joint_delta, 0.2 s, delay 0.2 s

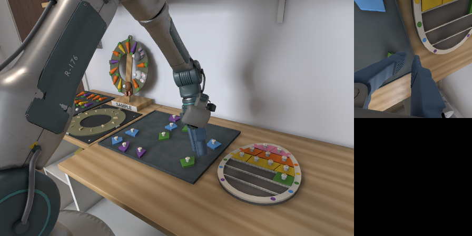R joints -47 40 99 -18 55 -126, 428 329 64, 3 -34 -94, 8 -94 34, 16. Torso joints 150. Base. Camera 226 -283 496, 19 88 -43, 97 -24 -7

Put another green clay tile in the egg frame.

R436483568421411385500 B500500500
